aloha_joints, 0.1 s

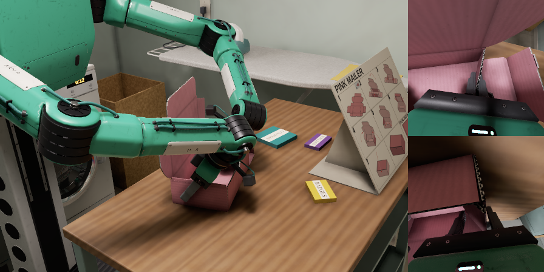R joints 71 9 -96 65 104 -98 -131, 524 -17 38, -59 -8 -80, 14 -99 0, 50. L joints 68 29 -94 81 96 -99 -136, 501 172 18, -56 11 -82, 17 99 2, 3. Torso joints 684. Base. Camera 987 -801 633, -42 79 -44, 89 45 -5
[1.182, 0.504, -1.645, 1.408, 1.680, -1.720, -2.377, 0.03, 1.233, 0.158, -1.671, 1.129, 1.813, -1.715, -2.293, 0.46, 0.684, 0.000, 0.000, 0.000]

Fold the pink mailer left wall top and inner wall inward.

[1.159, 0.497, -1.649, 1.378, 1.684, -1.704, -2.401, 0.05, 1.233, 0.176, -1.669, 1.133, 1.809, -1.719, -2.305, 0.09, 0.683, 0.000, 0.000, 0.000]
